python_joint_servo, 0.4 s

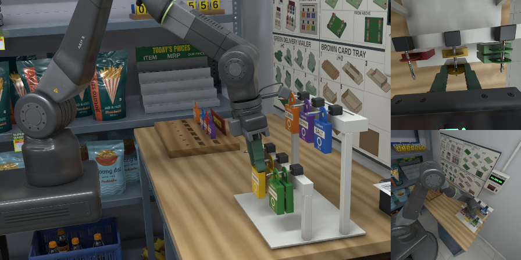R joints 26 40 83 5 48 -28, 527 -283 141, 16 0 -99, -2 -100 0, 31. Torso joints 525. Base. Camera 200 -1248 504, 19 95 -27, 98 -21 -6
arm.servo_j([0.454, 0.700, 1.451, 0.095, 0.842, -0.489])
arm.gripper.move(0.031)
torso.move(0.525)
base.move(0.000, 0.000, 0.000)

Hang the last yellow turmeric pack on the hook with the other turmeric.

arm.servo_j([0.446, 0.721, 1.422, 0.094, 0.847, -0.481])
arm.gripper.move(0.000)
